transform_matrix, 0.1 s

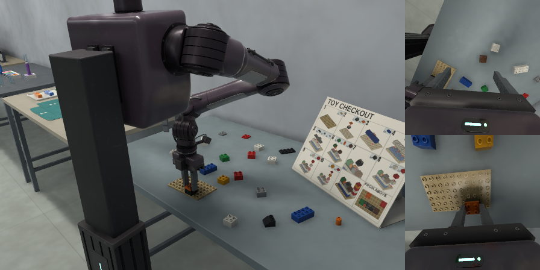R 222 2 38, 0 0 -100, -11 -99 0, 32. L 362 203 183, -1 0 -100, 94 35 -1, 102. Base. Camera -574 -754 658, 70 61 -37, 63 -77 -7
right matrix: 0.994 -0.113 0.001 0.222 -0.113 -0.994 -0.002 0.002 0.001 0.002 -1.000 0.038; gripper: 0.032
left matrix: -0.349 0.937 -0.006 0.362 0.937 0.349 -0.005 0.203 -0.002 -0.007 -1.000 0.183; gripper: 0.102
base: 0.000 0.000 0.000

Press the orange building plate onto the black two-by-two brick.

right gripper: 0.041
left matrix: -0.349 0.937 -0.005 0.362 0.937 0.349 -0.004 0.203 -0.002 -0.006 -1.000 0.182; gripper: 0.076
